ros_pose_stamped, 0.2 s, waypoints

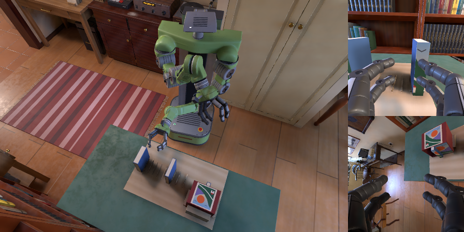R 602 182 434, 55 56 -63, -6 -72 -69, 64, tips 18 -40 147, 18 40 147, -18 40 147, -18 -40 147. L 660 -115 108, 99 -15 0, -15 -99 0, 41, tips 18 28 146, 18 -28 147, -18 -29 147, -18 28 147. Base. Camera 1097 122 1199, -51 -14 -85, -24 97 -1
right_pose: {position: {x: 0.6024, y: 0.1822, z: 0.4335}, orientation: {x: -0.892, y: 0.134, z: -0.253, w: 0.350}}
right_gripper: {position: 0.0637}
right_thumb: {thumb_x: 0.0184, thumb_y: -0.0396, thumb_z: 0.1467}
right_index: {index_x: 0.0184, index_y: 0.0401, index_z: 0.1469}
right_middle: {middle_x: -0.0184, middle_y: 0.0399, middle_z: 0.1467}
right_ring: {ring_x: -0.0184, ring_y: -0.0400, ring_z: 0.1468}
left_pose: {position: {x: 0.6596, y: -0.1147, z: 0.1077}, orientation: {x: 0.704, y: -0.051, z: 0.706, w: 0.054}}
left_gripper: {position: 0.0408}
left_thumb: {thumb_x: 0.0182, thumb_y: 0.0284, thumb_z: 0.1463}
left_index: {index_x: 0.0184, index_y: -0.0284, index_z: 0.1469}
left_middle: {middle_x: -0.0184, middle_y: -0.0285, middle_z: 0.1470}
left_ring: {ring_x: -0.0184, ring_y: 0.0285, ring_z: 0.1468}
base: {forward: 0.0000, left: 0.0000, turn_left: 0.000}

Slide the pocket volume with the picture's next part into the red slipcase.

right_pose: {position: {x: 0.6024, y: 0.1817, z: 0.4336}, orientation: {x: -0.892, y: 0.134, z: -0.253, w: 0.350}}
right_gripper: {position: 0.0644}
right_thumb: {thumb_x: 0.0184, thumb_y: -0.0399, thumb_z: 0.1467}
right_index: {index_x: 0.0184, index_y: 0.0408, index_z: 0.1468}
right_middle: {middle_x: -0.0184, middle_y: 0.0407, middle_z: 0.1466}
right_ring: {ring_x: -0.0184, ring_y: -0.0404, ring_z: 0.1468}
left_pose: {position: {x: 0.6536, y: -0.1470, z: 0.1069}, orientation: {x: 0.705, y: -0.053, z: 0.705, w: 0.056}}
left_thumb: {thumb_x: 0.0182, thumb_y: 0.0280, thumb_z: 0.1465}
left_index: {index_x: 0.0184, index_y: -0.0287, index_z: 0.1469}
left_middle: {middle_x: -0.0184, middle_y: -0.0289, middle_z: 0.1470}
left_ring: {ring_x: -0.0184, ring_y: 0.0286, ring_z: 0.1468}
